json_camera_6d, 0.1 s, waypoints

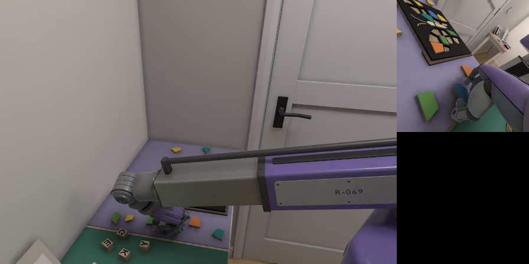R -84 301 798, -2 88 47, 97 -10 24, 19, tips 17 21 105, 17 75 106, 6 36 87, -8 32 78, -18 32 70. Base. Camera 650, 2 -88 -47
{"arm": {"position": [-0.084, 0.301, 0.798], "rotation": [-0.260, -0.461, 0.849, 0.965, -0.104, 0.240], "gripper": 0.019, "thumb": [0.017, 0.021, 0.105], "index": [0.017, 0.075, 0.106], "middle": [0.006, 0.036, 0.087], "ring": [-0.008, 0.032, 0.078], "little": [-0.018, 0.032, 0.070]}, "base": [0.000, 0.000, 0.000]}

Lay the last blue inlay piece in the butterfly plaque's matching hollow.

{"arm": {"position": [-0.084, 0.303, 0.798], "rotation": [-0.260, -0.461, 0.849, 0.965, -0.103, 0.240], "gripper": 0.014, "thumb": [0.017, 0.026, 0.104], "index": [0.017, 0.069, 0.106], "middle": [0.006, 0.036, 0.086], "ring": [-0.008, 0.031, 0.077], "little": [-0.017, 0.033, 0.070]}, "base": [0.000, 0.000, 0.000]}
